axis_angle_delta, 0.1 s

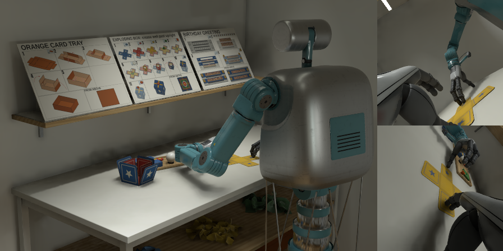R 419 -143 5, 15 -9 -98, 42 91 -2, 96, tips 15 -28 114, 21 122 114, 3 122 115. L 449 80 46, 1 -80 -59, -1 59 -81, 69, tips 15 -5 124, 21 -89 126, 4 -89 125. Base. Camera -1413 1515 740, 81 -54 -24, -55 -83 1

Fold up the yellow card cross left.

right position: 0.0 -0.1 -0.5; rotation: -0.82 0.57 -0.05 1.6; thumb: -0.1 -0.1 0.0; index: 0.1 -0.1 0.0; middle: 0.2 0.0 0.2
left position: 0.1 -0.7 0.5; rotation: -0.97 0.26 0.00 1.6; gripper: 7.2; thumb: 0.0 0.2 0.0; index: 0.0 0.0 0.0; middle: 0.0 0.0 0.0
base: 0.0 0.0 0.0
